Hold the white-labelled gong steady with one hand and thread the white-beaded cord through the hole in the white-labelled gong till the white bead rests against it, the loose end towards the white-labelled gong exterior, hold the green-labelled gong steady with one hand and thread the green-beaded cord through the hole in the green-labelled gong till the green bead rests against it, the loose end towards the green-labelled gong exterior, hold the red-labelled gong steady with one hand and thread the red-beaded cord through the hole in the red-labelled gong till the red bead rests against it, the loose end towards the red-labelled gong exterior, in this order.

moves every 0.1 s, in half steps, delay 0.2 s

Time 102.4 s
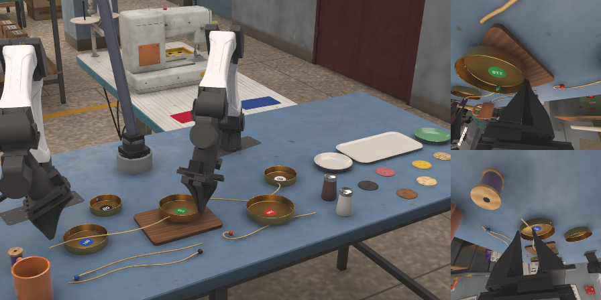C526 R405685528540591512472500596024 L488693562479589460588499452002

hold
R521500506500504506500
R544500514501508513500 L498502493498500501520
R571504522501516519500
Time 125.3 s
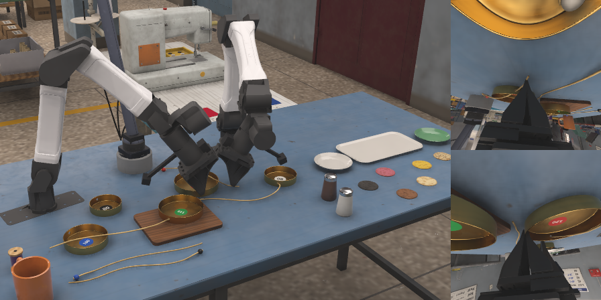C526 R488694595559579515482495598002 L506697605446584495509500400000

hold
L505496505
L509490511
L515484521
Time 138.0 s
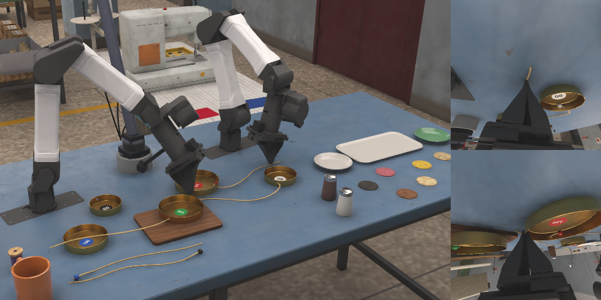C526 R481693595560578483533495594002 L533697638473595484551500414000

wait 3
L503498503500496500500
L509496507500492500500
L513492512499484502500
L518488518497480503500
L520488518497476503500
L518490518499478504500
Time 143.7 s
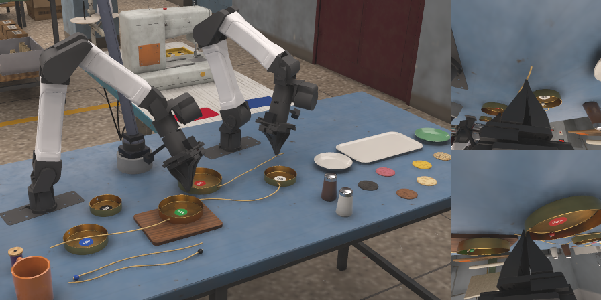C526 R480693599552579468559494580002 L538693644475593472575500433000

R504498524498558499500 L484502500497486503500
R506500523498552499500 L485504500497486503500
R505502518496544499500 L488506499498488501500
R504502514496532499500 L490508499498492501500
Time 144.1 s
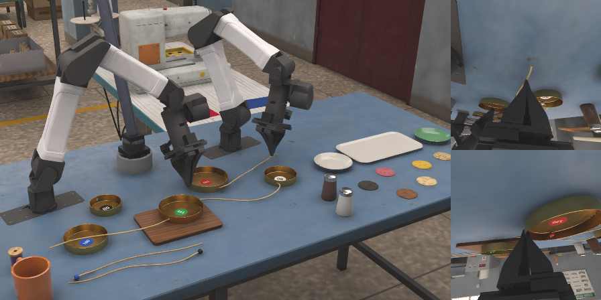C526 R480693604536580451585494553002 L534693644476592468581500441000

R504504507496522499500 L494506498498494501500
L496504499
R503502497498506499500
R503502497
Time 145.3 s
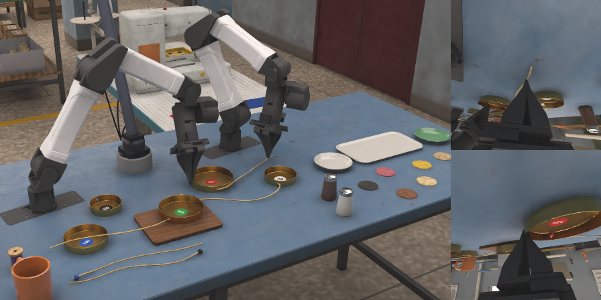C526 R481693608523579444595494530002 L532695644477591464584500446000

hold
hold
hold
hold
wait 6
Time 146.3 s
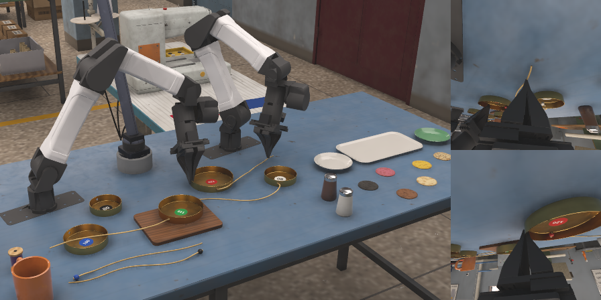C526 R481693608523579444595494530002 L532695644477591464584500446000

hold
hold
hold
hold
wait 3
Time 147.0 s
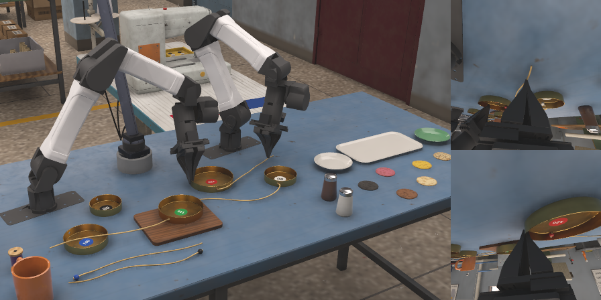C526 R481693608523579444595494530002 L532695644477591464584500446000

hold
hold
hold
hold
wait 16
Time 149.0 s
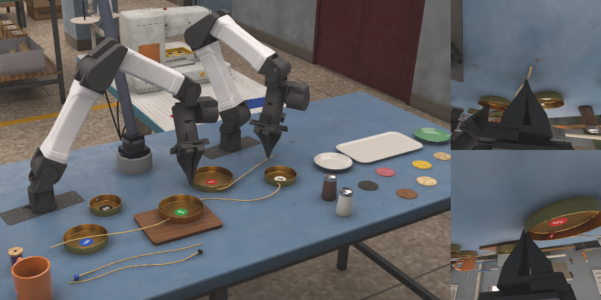C526 R481693608523579444595494530002 L532695644477591464584500446000

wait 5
L501502502
L503504503
L505506504
L505506505500500500514
hold
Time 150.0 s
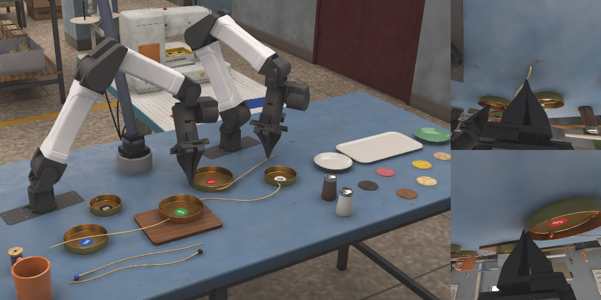C526 R481693608523579444595494530002 L532695644477591464585501447000

hold
hold
L502500501501500498510
hold
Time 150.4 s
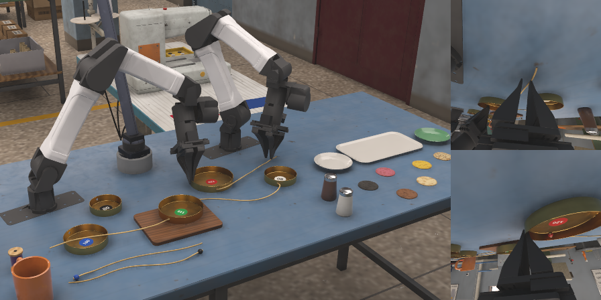C526 R481693608523579444595494530002 L533696645477590464585501447014

L503498503
L507488506
L507476510
L507462510
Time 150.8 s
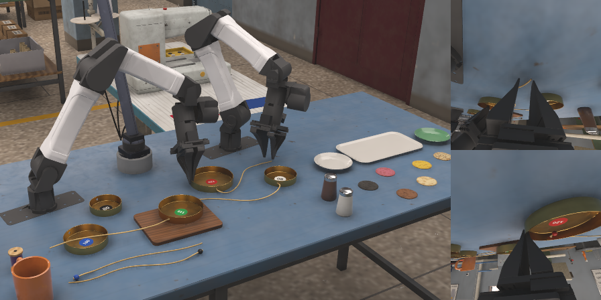C526 R481693608523579444595494530002 L533695645477591464585500447024

L506458510
L504468507
hold
hold
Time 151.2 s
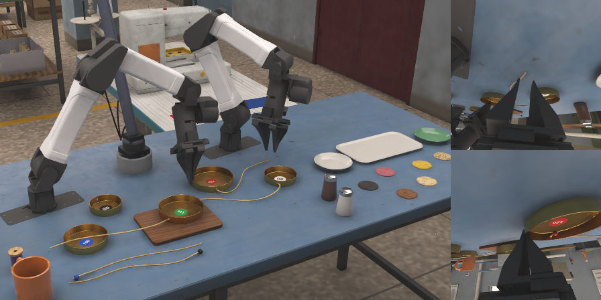C526 R481693608523579444595494530002 L534689646477591464585500447024

hold
R508500500
R511498505498506499500
R516498509499508498500
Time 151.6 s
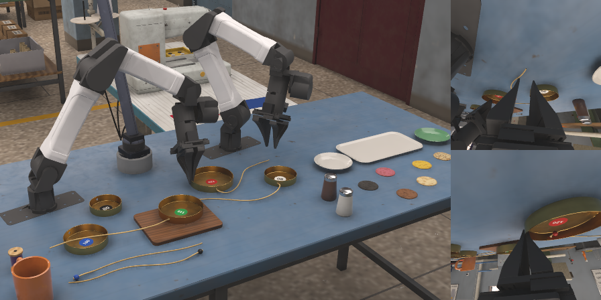C526 R481693608523579444595494530002 L534688647477591464585500447024

R516498511499510498500
R514502510499508498500
R512504508498506499500
hold
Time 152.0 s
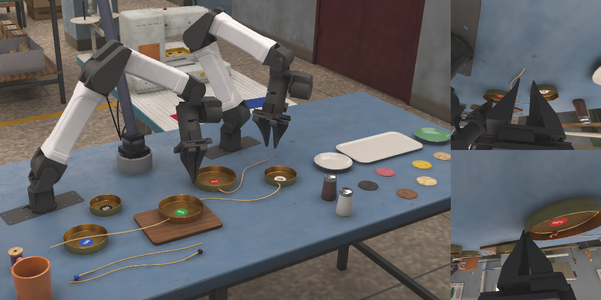C526 R483693610521579442596494526002 L534688647477591464585500447024

hold
R506504502
hold
L500500500
L488504490498502501500
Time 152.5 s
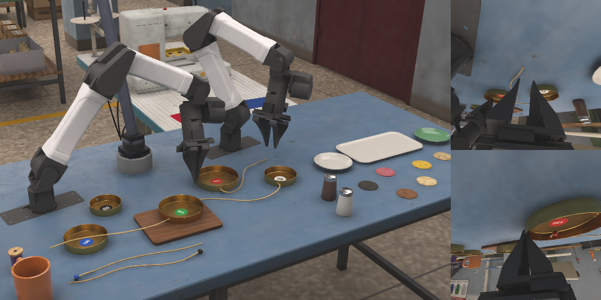C526 R483693610518579441597495524002 L534688647477591464585500447024

L473508478498504501500
L451514459495506505500
L436516447493506504497
L433520442492506506500
L438522447494506507500
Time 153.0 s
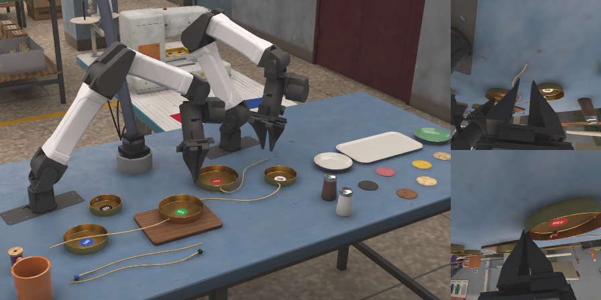C526 R483693610518579441597495524002 L530689643476590463583500445024

L449526459495504505500
L464528473497502503500
L478524483
L490518491
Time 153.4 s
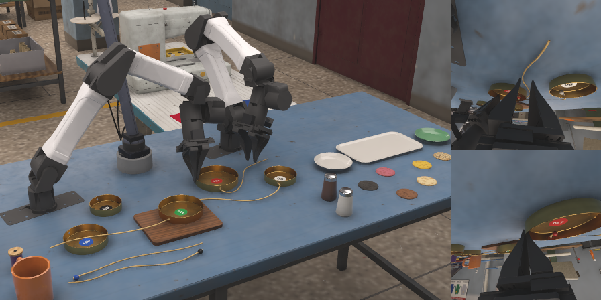C526 R483693610518579441597495524002 L518693633471587460581500441021

hold
L498506499
hold
L500502500500500500497
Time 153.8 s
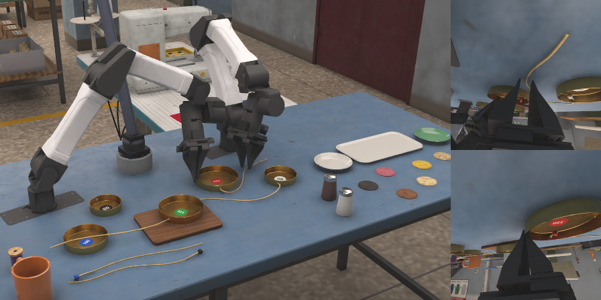C526 R483693610518579441597495524002 L516697631470587460581500441021

hold
L501500498500500500482
hold
hold
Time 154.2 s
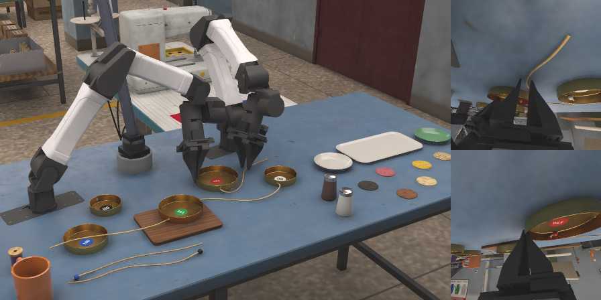C526 R483693610518579441597495524002 L515697631470587460581500441018

hold
hold
hold
L501500496
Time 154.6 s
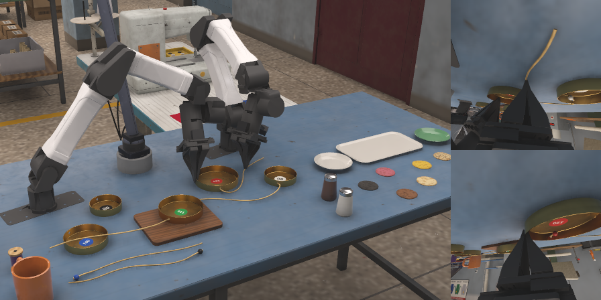C526 R483693610518579441597495524002 L515697631470587460581501441000

L500498492
L497498487
L495498482
L497498482
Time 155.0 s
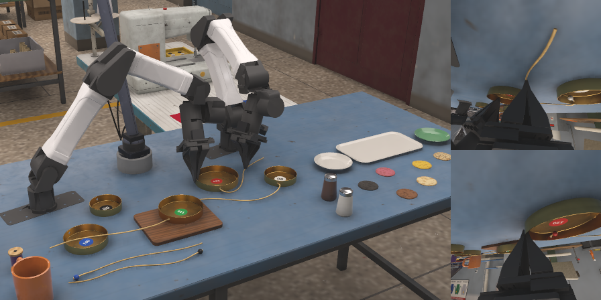C526 R483693610518579441597495524002 L515697631470587461581501441000

L497498487
hold
hold
hold
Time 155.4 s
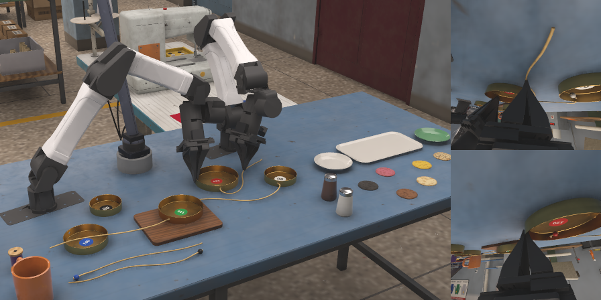C526 R483693610518579441597495524002 L514697628470587460581501441000

L499500496
L498498493
L497498489
L496500486
